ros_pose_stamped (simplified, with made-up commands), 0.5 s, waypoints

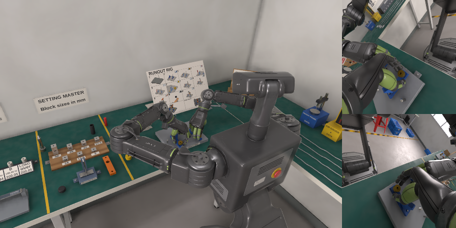R 408 -61 49, 0 0 -100, -52 86 0, 31, tips 15 24 124, 23 70 126, 6 69 125, -10 41 64, -22 40 58. L 410 59 50, -1 0 -100, 42 91 0, 31, tips 15 -23 124, 24 -69 125, 7 -70 125, -10 -41 63, -22 -39 56. Base. Camera -387 585 882, 71 -42 -57, -49 -87 2
right_pose: {position: {x: 0.4078, y: -0.0609, z: 0.0487}, orientation: {x: 0.269, y: -0.963, z: 0.000, w: 0.002}}
right_gripper: {position: 0.0307}
right_thumb: {thumb_x: 0.0147, thumb_y: 0.0241, thumb_z: 0.1244}
right_index: {index_x: 0.0233, index_y: 0.0703, index_z: 0.1256}
right_middle: {middle_x: 0.0065, middle_y: 0.0693, middle_z: 0.1249}
right_ring: {ring_x: -0.0096, ring_y: 0.0410, ring_z: 0.0637}
right_little: {little_x: -0.0217, little_y: 0.0396, little_z: 0.0576}
left_pose: {position: {x: 0.4104, y: 0.0591, z: 0.0499}, orientation: {x: -0.217, y: -0.976, z: -0.001, w: 0.003}}
left_gripper: {position: 0.0311}
left_thumb: {thumb_x: 0.0148, thumb_y: -0.0234, thumb_z: 0.1242}
left_index: {index_x: 0.0238, index_y: -0.0692, index_z: 0.1252}
left_middle: {middle_x: 0.0067, middle_y: -0.0697, middle_z: 0.1253}
left_ring: {ring_x: -0.0097, ring_y: -0.0406, ring_z: 0.0631}
left_little: {little_x: -0.0217, little_y: -0.0393, little_z: 0.0562}
base: {forward: 0.0000, left: 0.0000, turn_left: 0.000}

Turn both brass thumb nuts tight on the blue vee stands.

right_pose: {position: {x: 0.4081, y: -0.0609, z: 0.0488}, orientation: {x: 0.618, y: -0.786, z: -0.002, w: 0.005}}
right_thumb: {thumb_x: 0.0142, thumb_y: 0.0235, thumb_z: 0.1244}
right_index: {index_x: 0.0243, index_y: 0.0697, index_z: 0.1253}
right_middle: {middle_x: 0.0065, middle_y: 0.0691, middle_z: 0.1248}
right_ring: {ring_x: -0.0096, ring_y: 0.0400, ring_z: 0.0662}
right_little: {little_x: -0.0213, little_y: 0.0393, little_z: 0.0585}
left_pose: {position: {x: 0.4103, y: 0.0606, z: 0.0488}, orientation: {x: 0.157, y: -0.988, z: -0.001, w: 0.001}}
left_gripper: {position: 0.0308}
left_thumb: {thumb_x: 0.0146, thumb_y: -0.0237, thumb_z: 0.1240}
left_index: {index_x: 0.0238, index_y: -0.0691, index_z: 0.1250}
left_middle: {middle_x: 0.0066, middle_y: -0.0696, middle_z: 0.1253}
left_ring: {ring_x: -0.0097, ring_y: -0.0406, ring_z: 0.0661}
left_little: {little_x: -0.0214, little_y: -0.0387, little_z: 0.0598}
base: {forward: 0.0009, left: 0.0000, turn_left: 0.000}
